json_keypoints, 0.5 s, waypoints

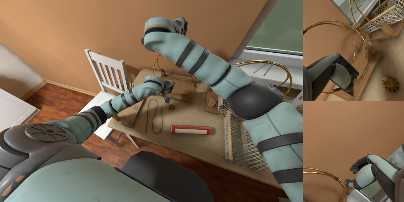R 600 123 1132, 60 -14 -79, 78 -12 61, 27, tips 12 20 104, 17 59 105, 3 59 106. L 523 117 868, 19 -6 -98, -94 29 -20, 0, tips 17 -37 68, 15 -39 104, 5 -37 63. Base. Head 24 49. Camera 130 33 1354, 50 27 -82, 40 -91 -5
{"right": {"points": [528.7, 140.1, 1226.4, 582.2, 125.8, 1117.5, 618.7, 120.2, 1146.2], "thumb": [12.4, 19.7, 103.9], "index": [17.5, 58.9, 105.5], "middle": [3.1, 59.4, 105.6]}, "left": {"points": [500.8, 123.7, 985.4, 514.0, 119.9, 865.7, 532.7, 114.1, 869.7], "thumb": [17.4, -37.0, 67.5], "index": [14.6, -39.3, 104.3], "middle": [5.2, -36.6, 62.6]}, "base": [0.0, 0.0, 0.000], "head": [0.416, 0.851]}

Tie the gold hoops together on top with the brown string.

{"right": {"points": [527.1, 140.6, 1229.7, 580.7, 126.0, 1120.7, 617.4, 120.3, 1149.7], "thumb": [12.5, 19.8, 104.0], "index": [17.5, 58.8, 105.5], "middle": [3.0, 59.3, 105.6]}, "left": {"points": [452.0, 146.2, 1013.4, 464.6, 143.2, 893.7, 483.3, 137.1, 897.5], "thumb": [18.1, -36.9, 67.7], "index": [14.4, -39.7, 104.7], "middle": [5.2, -36.1, 62.6]}}
